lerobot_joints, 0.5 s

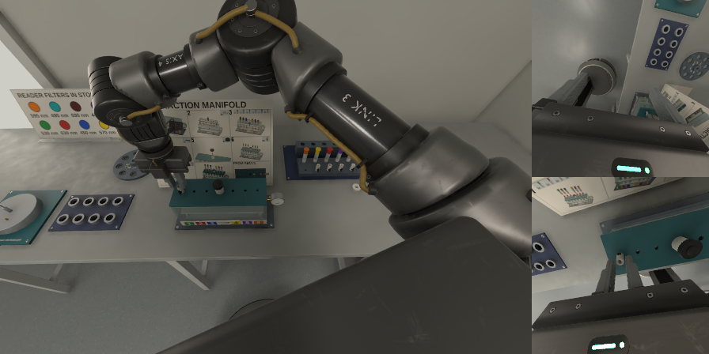R joints 107 -15 -113 73 -68 23 19, 519 79 169, 1 1 -100, -35 -94 -1, 19. L joints 156 48 -139 112 -83 38 -156, 421 420 380, -1 0 -100, 92 -39 0, 110. Torso joints 773. Base. Head -21 52. Camera 121 -27 622, 57 -22 -79, -36 -93 0
{"right_j1.pos": 107.2, "right_j2.pos": -14.5, "right_j3.pos": -112.6, "right_j4.pos": 72.7, "right_j5.pos": -68.2, "right_j6.pos": 23.0, "right_j7.pos": 19.4, "right_grip.pos": 17, "left_j1.pos": 156.0, "left_j2.pos": 48.5, "left_j3.pos": -138.8, "left_j4.pos": 111.7, "left_j5.pos": -83.5, "left_j6.pos": 38.4, "left_j7.pos": -155.6, "left_grip.pos": 100, "t1.pos": 772.9, "forward.pos": 0.0, "left.pos": 0.0, "turn_left.pos": 0.0, "pan.pos": -21.2, "tilt.pos": 51.9}

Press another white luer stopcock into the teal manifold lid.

{"right_j1.pos": 111.0, "right_j2.pos": 0.3, "right_j3.pos": -109.6, "right_j4.pos": 88.7, "right_j5.pos": -70.8, "right_j6.pos": 21.3, "right_j7.pos": 18.6, "right_grip.pos": 21, "left_j1.pos": 156.0, "left_j2.pos": 48.5, "left_j3.pos": -138.9, "left_j4.pos": 111.6, "left_j5.pos": -83.5, "left_j6.pos": 38.4, "left_j7.pos": -155.7, "left_grip.pos": 100, "t1.pos": 772.8, "forward.pos": 0.0, "left.pos": 0.0, "turn_left.pos": 0.0, "pan.pos": -21.1, "tilt.pos": 51.9}
